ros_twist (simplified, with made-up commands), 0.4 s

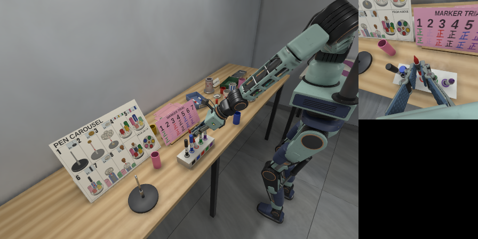R 403 512 893, 61 26 -75, 41 -91 1, 13. Base. Camera -34 1035 1491, 57 -57 -60, -74 -66 -8

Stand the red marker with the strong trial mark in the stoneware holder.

twist: {linear: {x: -0.020, y: -0.009, z: -0.007}, angular: {x: 0.08, y: -0.18, z: 0.00}}
gripper: {position: 0.000}
cmd_vel: {linear: {x: 0.000, y: 0.000}, angular: {z: 0.000}}
